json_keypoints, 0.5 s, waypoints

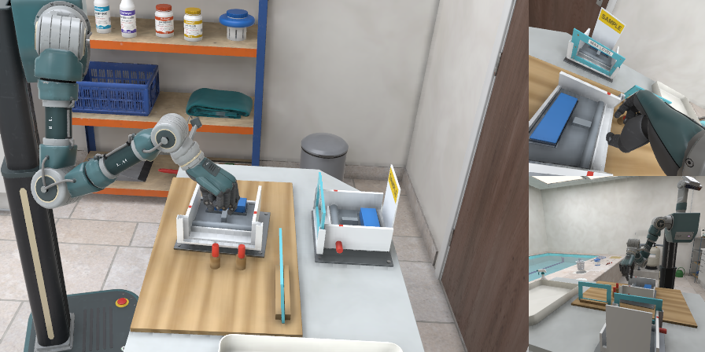R 390 -411 123, 6 5 -100, 87 -50 2, 18, tips 14 23 125, 15 70 126, 6 43 74, -10 41 64, -21 39 59. Base. Camera 190 -1514 874, 23 83 -51, 97 -24 5
{"arm": {"points": [383.4, -417.4, 242.8, 373.7, -401.3, 122.7, 406.9, -420.5, 123.6], "thumb": [14.5, 23.2, 124.6], "index": [14.9, 70.4, 125.6], "middle": [6.1, 42.9, 73.6], "ring": [-9.6, 40.8, 64.0], "little": [-21.5, 38.9, 58.6]}, "base": [0.0, 0.0, 0.000]}

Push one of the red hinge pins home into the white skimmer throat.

{"arm": {"points": [314.9, -533.0, 203.9, 353.1, -459.5, 114.9, 382.2, -484.9, 114.8], "thumb": [14.6, 23.0, 124.7], "index": [14.7, 69.9, 125.7], "middle": [5.7, 43.3, 73.7], "ring": [-9.6, 39.8, 66.1], "little": [-20.6, 38.9, 59.6]}, "base": [0.1, 0.0, 0.000]}
